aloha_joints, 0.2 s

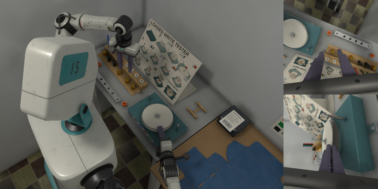R joints 47 61 -83 122 -126 6 -89, 420 -37 897, 41 84 -36, -16 -33 -93, 3. L joints 110 55 -83 110 -70 107 93, 394 250 1098, 0 0 -100, -56 83 0, 40. Torso joints 368. Base. Camera 41 -422 1997, 31 46 -83, 85 -53 2
[1.922, 0.962, -1.454, 1.926, -1.228, 1.871, 1.628, 0.31, 0.817, 1.067, -1.454, 2.123, -2.197, 0.105, -1.552, 0.02, 0.368, 0.000, 0.000, 0.000]

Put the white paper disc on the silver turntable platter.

[1.921, 0.962, -1.454, 1.926, -1.228, 1.871, 1.627, 0.31, 0.831, 1.067, -1.462, 2.125, -2.185, 0.116, -1.549, 0.14, 0.368, 0.000, 0.000, 0.000]
